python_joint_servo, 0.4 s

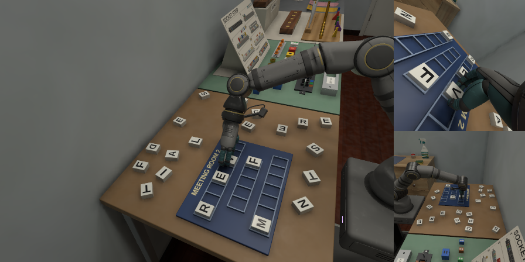R joints 26 39 39 83 16 61 -91, 513 116 26, 0 0 -100, 1 100 0, 29, tips 13 19 104, 18 60 105, 4 60 104. Torso joints 379. Base. Camera 362 580 556, 36 -67 -65, -90 -43 -6
arm.servo_j([0.452, 0.677, 0.672, 1.453, 0.280, 1.070, -1.597])
arm.gripper.move(0.029)
arm.move_thumb(0.013, 0.019, 0.104)
arm.move_index(0.018, 0.060, 0.105)
arm.move_middle(0.004, 0.060, 0.104)
torso.move(0.379)
base.move(0.000, 0.000, 0.000)

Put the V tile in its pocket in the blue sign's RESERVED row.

arm.servo_j([0.450, 0.676, 0.670, 1.451, 0.277, 1.074, -1.594])
arm.gripper.move(0.038)
arm.move_thumb(0.013, 0.014, 0.104)
arm.move_index(0.018, 0.065, 0.105)
arm.move_middle(0.004, 0.066, 0.105)
